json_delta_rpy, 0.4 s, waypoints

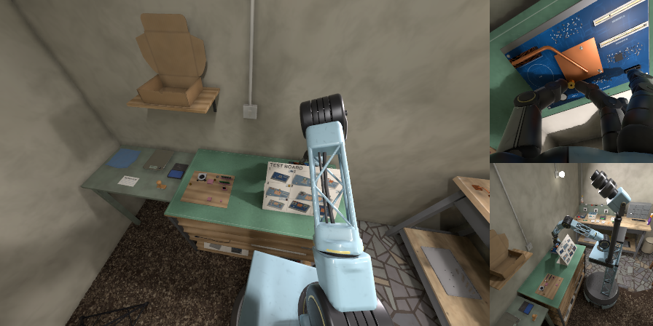R 809 -4 885, 0 1 -100, -36 -93 -1, 11, tips 0 -19 176, 30 105 170, 0 16 178, -30 105 171. Base. Head 15 48. Camera 16 224 1741, 65 17 -74, 26 -97 0

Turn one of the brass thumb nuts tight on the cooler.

{"arm": {"position": {"x": -0.5, "y": 0.1, "z": 0.4}, "rotation": {"roll": 0.0, "pitch": 0.3, "yaw": -27.5}, "grip": 0.08, "thumb": {"thumb_x": 0.0, "thumb_y": -0.8, "thumb_z": -0.4}, "index": {"index_x": 0.0, "index_y": -0.3, "index_z": 0.2}, "middle": {"middle_x": 0.0, "middle_y": 0.8, "middle_z": 0.0}}}
